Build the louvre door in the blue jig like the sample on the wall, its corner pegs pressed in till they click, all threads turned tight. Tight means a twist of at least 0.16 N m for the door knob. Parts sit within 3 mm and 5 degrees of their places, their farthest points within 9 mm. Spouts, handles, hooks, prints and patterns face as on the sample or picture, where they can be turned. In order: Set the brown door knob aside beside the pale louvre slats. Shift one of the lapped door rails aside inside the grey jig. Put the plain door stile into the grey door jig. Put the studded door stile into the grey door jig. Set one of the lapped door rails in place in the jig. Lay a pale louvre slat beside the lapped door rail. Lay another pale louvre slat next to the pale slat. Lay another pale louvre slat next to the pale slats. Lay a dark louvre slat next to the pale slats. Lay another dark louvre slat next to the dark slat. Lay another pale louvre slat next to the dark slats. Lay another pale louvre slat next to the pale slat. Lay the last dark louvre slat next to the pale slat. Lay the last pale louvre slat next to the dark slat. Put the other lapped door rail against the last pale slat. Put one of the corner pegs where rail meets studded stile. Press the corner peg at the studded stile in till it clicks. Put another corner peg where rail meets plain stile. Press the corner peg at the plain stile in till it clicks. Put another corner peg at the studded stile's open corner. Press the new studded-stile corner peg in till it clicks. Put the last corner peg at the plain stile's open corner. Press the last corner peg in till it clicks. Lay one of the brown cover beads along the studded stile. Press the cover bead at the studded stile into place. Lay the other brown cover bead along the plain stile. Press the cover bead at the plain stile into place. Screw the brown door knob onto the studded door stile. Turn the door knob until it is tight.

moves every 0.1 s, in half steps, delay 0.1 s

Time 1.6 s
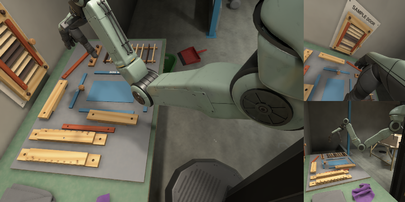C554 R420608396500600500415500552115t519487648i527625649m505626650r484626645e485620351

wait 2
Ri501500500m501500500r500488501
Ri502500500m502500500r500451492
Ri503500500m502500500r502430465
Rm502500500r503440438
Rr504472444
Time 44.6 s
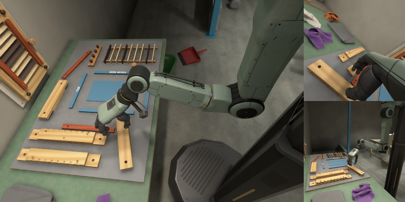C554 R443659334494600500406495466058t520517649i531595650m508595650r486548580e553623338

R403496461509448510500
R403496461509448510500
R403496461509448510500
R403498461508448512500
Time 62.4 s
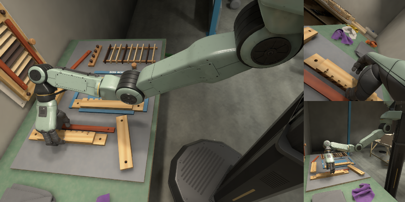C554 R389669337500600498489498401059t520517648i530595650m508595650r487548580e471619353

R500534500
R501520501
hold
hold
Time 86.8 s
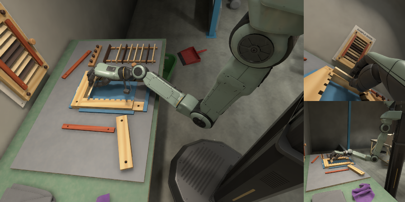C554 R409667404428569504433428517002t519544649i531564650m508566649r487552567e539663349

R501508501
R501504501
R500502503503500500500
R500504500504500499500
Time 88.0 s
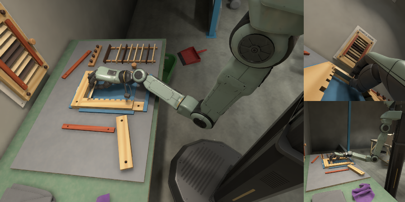C554 R407672404425565508436425513002t519545648i531564650m508566649r487552567e539663349

R489510502
R494504500
hold
hold
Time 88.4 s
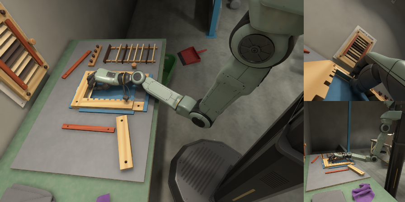C554 R405674404424565508436424513002t519544648i531564650m508566649r487552567e538662350

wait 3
R500498500
Rt503510497m500497499
hold
hold
R501498501t501505499i499496499m500498500
R503496500t499500500i500500501m499500500
Rt500499500i500501500m500501500
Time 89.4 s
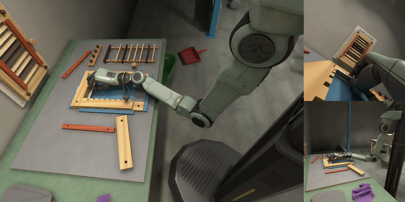C554 R406673404424565508436424513003t520544649i531564650m508566650r487552567e538663350

R500496500
R500496500t500500499i500501499m500502499
R503492500t500500499i500502500m500502500
R510474499t500498499i500504500m500504500
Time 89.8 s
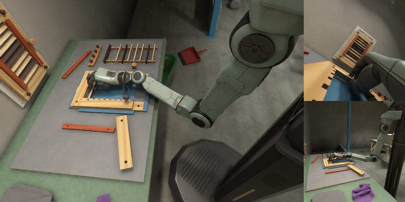C554 R406673404424565508436424513006t519541649i531565650m508568649r487552567e538663350

R517454504500500497500
R525442528499498490500t501499500m500502500
R532446560498498480500t501500500i500504500r500498505
R533466588497498470500t500501500m500501500r500498506
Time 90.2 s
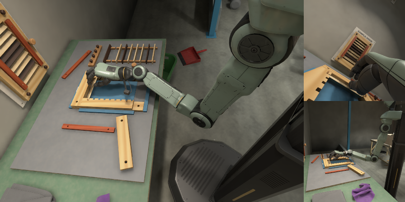C554 R410663408428569508432427512012t519539648i531569650m508571649r487552567e537662353

R531486604496498466500r500499506
R531496609496498463500r500499507
R530496608498498462500r500499506
R530498608499498463500m500500501r500498505
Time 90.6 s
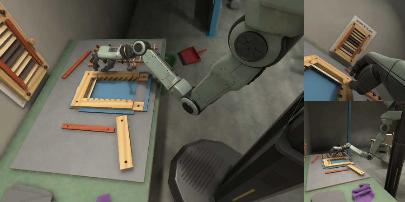C554 R418660431448585505416448512013t519540648i531572650m508572649r487550576e526655371

R528500609499498463500
R527500608496498463500
R524500605498500464500
R523508598499500466500
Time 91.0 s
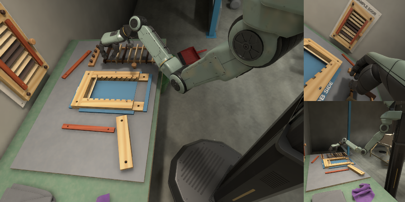C554 R425661455473596501404473512013t519540648i531572650m508572650r487548579e517641391

R522516588500498470500
R516530566501498477500
R510546544501500483500
R506552522
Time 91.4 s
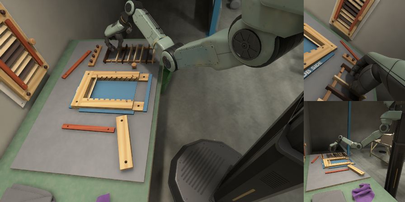C554 R431667472493600500401493510013t519540648i531572650m508572650r487548579e511627404

R501548507
R499530499
hold
hold
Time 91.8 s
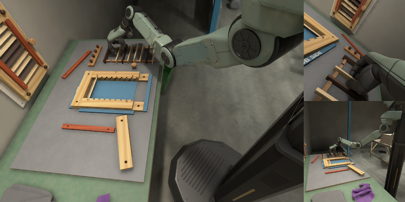C554 R431675473495600500401495511013t519540648i531572650m508572650r487548579e512628403

hold
Rt500502501i500497500m500496500
R500500500t500503501i500495500m500494500
Rt500504500i500495500
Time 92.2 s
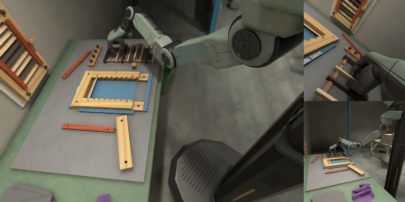C554 R431675473495600501401495511011t519541649i531571650m508570650r487548579e512628403

Rt500506500i500495500m500494500
Rt500506500i500495500m500495500
Rt500501500m500498499
Rt501505498i499498499m500497498
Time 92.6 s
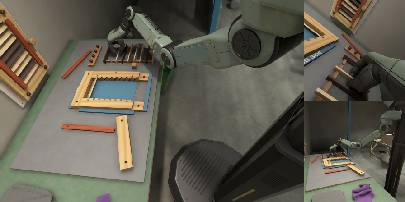C554 R431675473495600501401495511003t519544650i531566651m508565651r487548579e512628403

Rt501509496i499497498m500496497r500501497
Rt501512496i499497498m499495497r500500496
hold
R500488500t501511497i499495499m499494498r500500497
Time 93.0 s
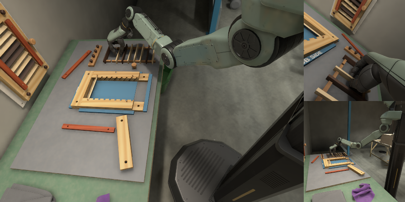C554 R431675473495600501401495511002t519545649i531565650m508565650r487549576e512628403

R500464500r500500497
R498446489500500503500i499495498m500494497r500500497
R495442464501500510500r500501497
R490448441499500517500r500501497
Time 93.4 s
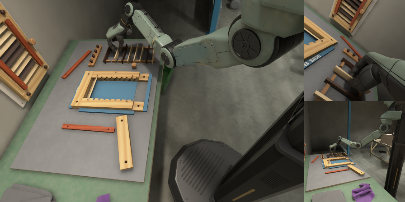C554 R431666472493600501401493511001t519544649i531565650m508565650r487548573e512630401

R486466421500500524500
R484484407500500527500r500501497
R483496394500500530500
R482498390501500534500
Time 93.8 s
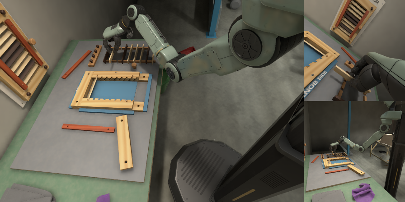C554 R427659454475597502404475511002t519545649i531565650m508565650r487550569e519645387

R481500386501500534500r500502499
R481500386501500534500
R479500384500500535500
R479502384500500535500
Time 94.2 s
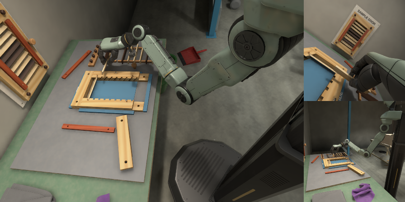C554 R422659429451587504413451511002t519545649i531565650m508565650r487552568e530657366

R481512388501500534500
R480526397500500533500
R486538424500500524500
R494546460501500513500
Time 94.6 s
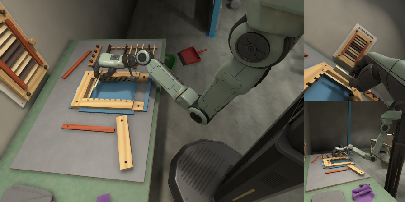C554 R417661406432573504427432511001t519545649i531565650m508565650r487552568e541663349

R498536486
hold
R500504500499500501500
hold
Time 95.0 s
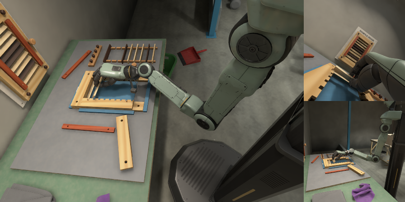C554 R416667403430571505430430511001t519545649i531565650m508565650r487552568e543663347

hold
R499498501500498497500
R496498501502496496500
R497504500
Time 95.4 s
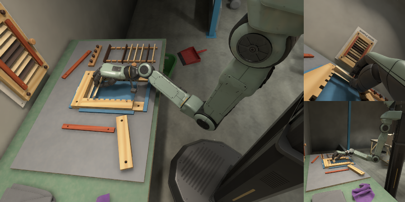C554 R416667403430571504429430510001t519545649i531565650m508565650r487552568e542663348

R500512500
R501510501
R501504504
R500502503503500500500
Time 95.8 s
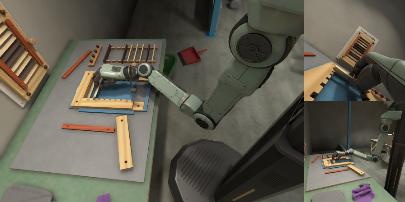C554 R416669403431572504429431510001t519545649i531565650m508565650r487552568e542663348

R500504500504500499500
R500506497507500499500
R500506497507500499500
R499508499504500502500
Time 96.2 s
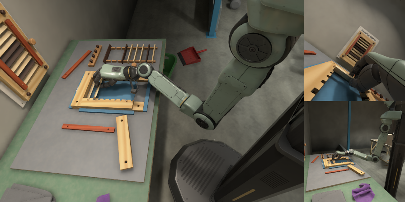C554 R416670404431572507428430507001t519545649i531565650m508565650r487552568e543663348

R494508500501500504500
R492512500500500506500
R487512501501500507500
R486514502
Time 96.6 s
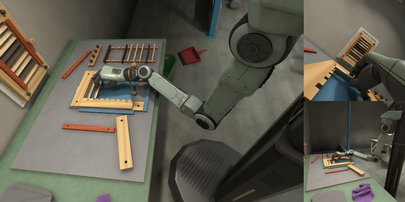C554 R415672404429570507431428506001t519545649i531565650m508565650r487552568e542663348

R487512501
R492506500
hold
hold
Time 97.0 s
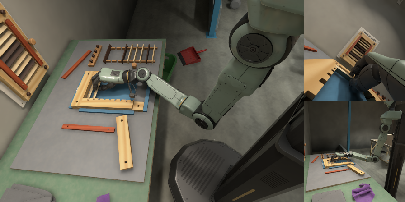C554 R412674404428569508432427506002t519545649i531565650m508565650r487552568e541663348

Rt501509498i499496499m500496499
R501498501t500503499i500499499m500499499
R501496501t500499500i500501500m500501500
R501496499
R501494499i500501500m500501500
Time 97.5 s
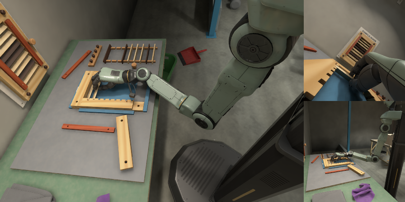C554 R412673404428569508432427506005t519542649i531566650m508566650r487552568e541663348

R503490500t500500499i500501500m500501500
R508472500t500498499i500503500m500503500
R517452504t500497499i500505500m500506500r500498503
R533442527499500493500r500497507
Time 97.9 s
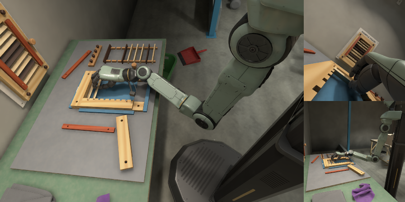C554 R414667404428568508432427506011t519539649i531569650m508569650r487552568e542663348

R545448556498500483500t501500500r500497508
R549466585496500474500t500501500r500498507
R547486600496502469500r500499505
R545496607496502469500
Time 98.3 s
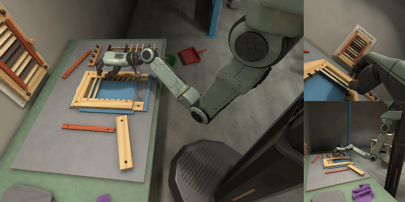C554 R425660421440580507420440508014t519539648i531572650m508572650r487548577e537661358

R545500604496500469500r500500502
R545500604496500469500
R544500606498502467500
R544500606499502469500
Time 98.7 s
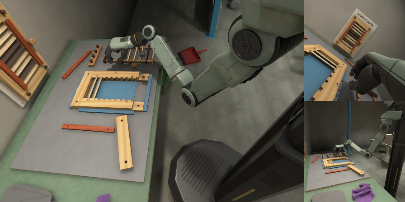C554 R436661444460592504409460510013t519540648i531572650m508572650r487548579e530653377

R544500603497500470500
R542506597497500470500
R539514588499502472500
R529532568500502479500
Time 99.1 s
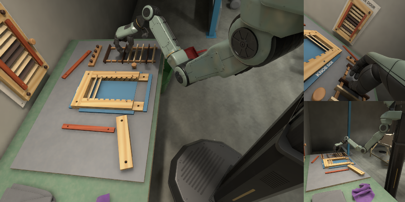C554 R446663465481598502402481510013t519540648i531572650m508572650r487548579e525642395

R520548546499500487500
R509552522502500493500
R503546506
R499528499
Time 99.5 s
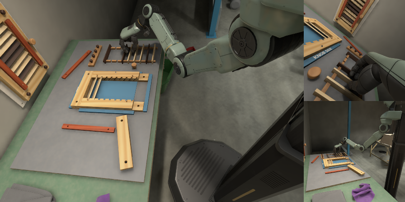C554 R449673472488599501401488510013t519540648i531572650m508572650r487548579e524639398

R499508499500502500500
hold
R499500499500500500500
hold
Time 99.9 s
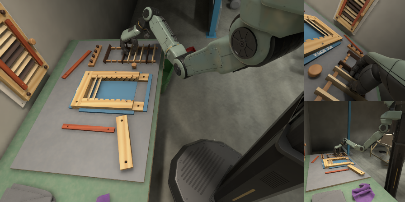C554 R449674472488599501401488511013t519540648i531572650m508572650r487548579e524639398

hold
Rt500503500i499497500m500496499
Rt500504500i499496500m500495500
Rt500504500i500496500m500495500
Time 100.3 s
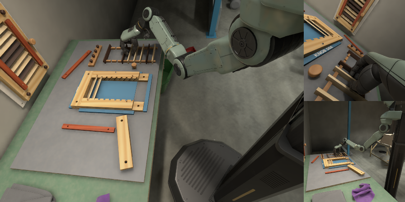C554 R449674471488599501401488511009t519542648i531569650m508569650r487548579e524640397

Rt500504500i500496500m500495500
R500500500t500504500i500496500m500495500
Rt500499500i500495500m500499500
Rt500502499i500499500m500499499
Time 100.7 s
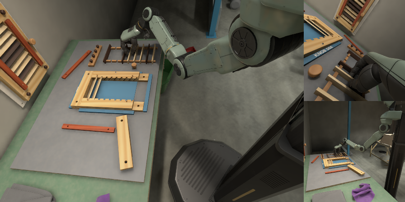C554 R449674471488599501401488511003t519543649i531566650m509566651r487548579e524639398

Rt501507498i499499499m499497498r500500499
Rt501511497i499498499m499496498r500500496
Rt501511497i499497498m499495498
R500486500i499495498r500500496
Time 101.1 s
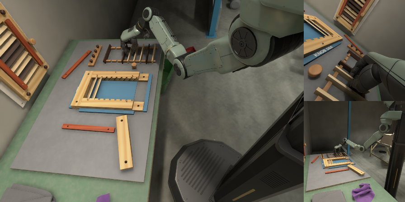C554 R449674471488599501401488511002t519545648i531566650m508566650r487548576e524640397

R500462500r500500497
R494442484500500506500r500500497
R484436452499500514500r500501497
R476448422502500523500
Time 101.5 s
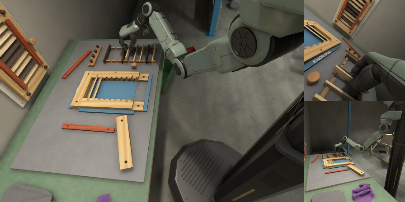C554 R447664467483599501402483511002t519545648i530566650m508565650r487548572e525641396

R470470401501500528500r500501497
R466490391500500533500
R463498390501500534500r500501497
R463500390501500534500
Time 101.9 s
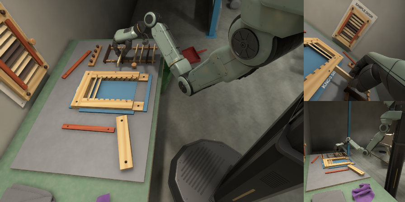C554 R439659445461592503409461511002t519545648i530566650m508565650r487550569e530653377

R464502388500500535500
R462502386500500535500r500502499
R464502388501500537500
R463510390502500536500
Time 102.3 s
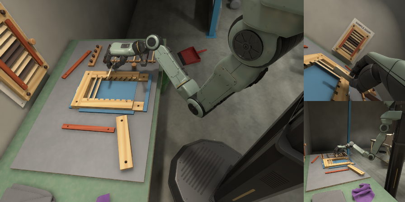C554 R430658420439579504422439511002t519545648i530566650m508565650r487552567e540662356

R465522395501500534500
R473536419500500527500
R487546455499502514500
R495540483498500507500
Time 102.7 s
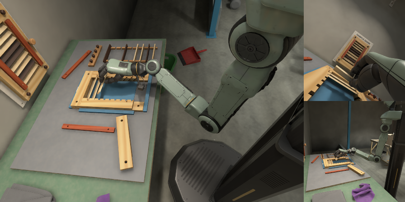C554 R424664403426566506434425511002t519545648i530566650m508565650r487552567e548664343

R499520496
hold
R499500499
hold
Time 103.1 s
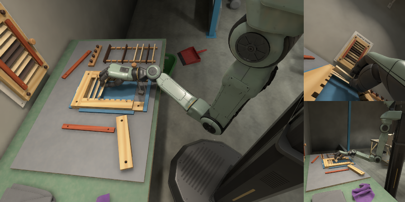C554 R424667402424565505435424511002t519545648i530566650m508565650r487552567e549664343

R497500500502500496500
R497496500503498489500
R497498500505498488500
R500508500
